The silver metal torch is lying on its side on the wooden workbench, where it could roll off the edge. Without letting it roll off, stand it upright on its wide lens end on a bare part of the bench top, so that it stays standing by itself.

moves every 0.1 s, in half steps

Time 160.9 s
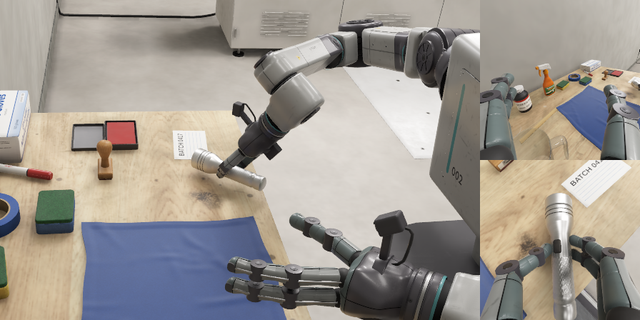C531 R514670519452584525555507583022t500481645i512520646m488520646e587623586 L523606380413507549550517585126t500575645i512426647m488426647e645650315

R499468502478506501500
R499472502480506502500e515432521
R496472498478504501500e525468513
R494470498473506502500e542524505
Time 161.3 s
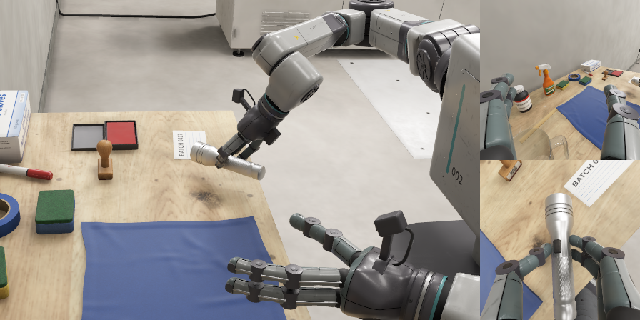C531 R513664518452587513558521578022t500481645i512520646m488520646e590611590 L523606380413507549550517585126t500575645i512426647m488426647e645650315

R491464501469508502500e553560499
R488462503468508504500e550570491
R482460501464508504500
R477464497464510504500
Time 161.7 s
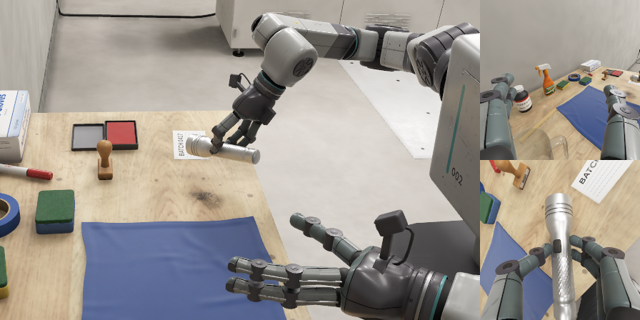C531 R509657518450587493562541567022t500481645i512520646m488520646e601625588 L523605380413507549550517585126t500575645i512426647m488426647e645651315

R472468495464510504500
R468474493462510503500
R467480495462510503500
R464486493462510503500
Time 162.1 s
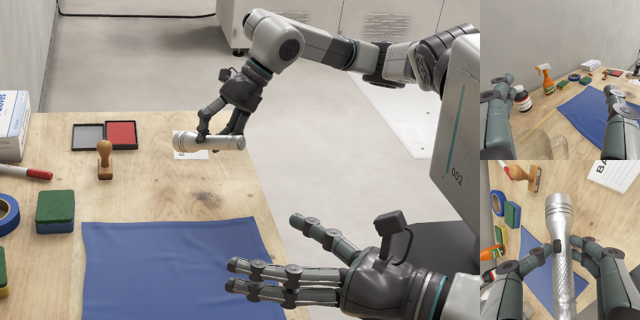C531 R502653516448581473566559547022t500481645i512520646m488520646e604634585 L523606380413507549550517585126t500575645i512426647m488426647e645651315

R464492493464508504500
R464500493464508504500
R465506491464510504500
R466510492462510503500
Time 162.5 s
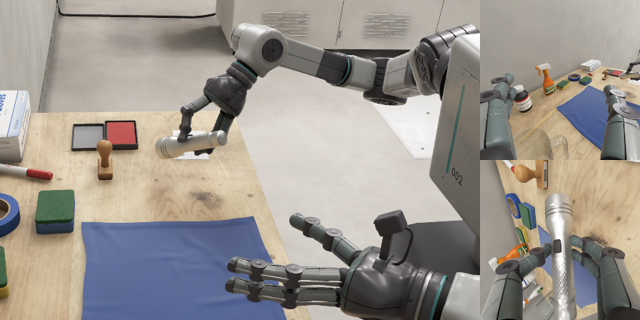C531 R493653514444570456567570525022t500481645i512520646m488520646e605643580 L523606380413507549550517585126t500575645i512426647m488426647e645651315

R472510495462510503500
R480510496462510503500
R490508498462510501500
R498502499462520488500
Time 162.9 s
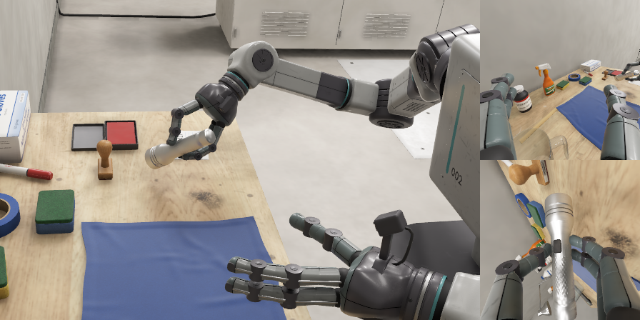C531 R489656513440555443568573499022t500481645i512520646m488520646e609653573 L523606380413507549550517585126t500575645i512426647m488426647e645651315

R502498501458534471500
R503496499451544457500
R503496499446548449500
R503496499446548449500
